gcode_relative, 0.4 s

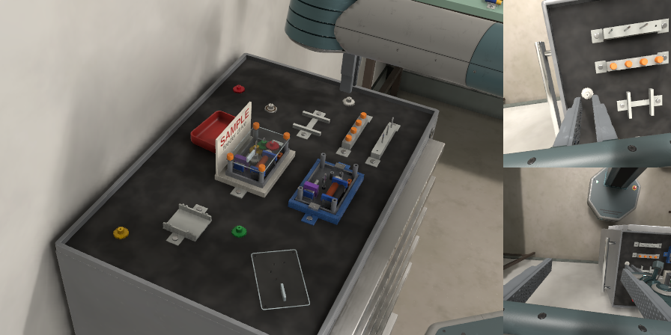R 471 -226 416, 0 0 -100, 0 100 0, 128. L 566 12 49, 0 1 -100, -9 100 1, 19. Base. Camera 122 1153 858, 38 -65 -66, -85 -53 3

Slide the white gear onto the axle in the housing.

T1 G91 G1 X0.0 Y-0.2 Z0.0
T2 G91 G1 X-0.2 Y0.1 Z-1.4
